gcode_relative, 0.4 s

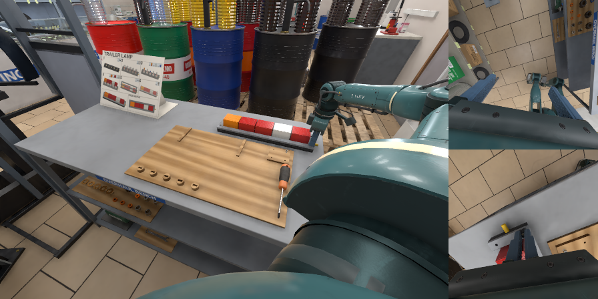R 292 -686 43, 0 0 -100, -28 96 0, 8. L 401 361 356, 0 -1 -100, 0 -100 1, 110. Base. Head -40 40. Camera 94 -55 476, 58 -49 -65, -64 -77 0

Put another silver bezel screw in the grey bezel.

T1 G91 G1 X0.1 Y0.0 Z-4.2 A0.0 B0.0 C0.2 S0.0
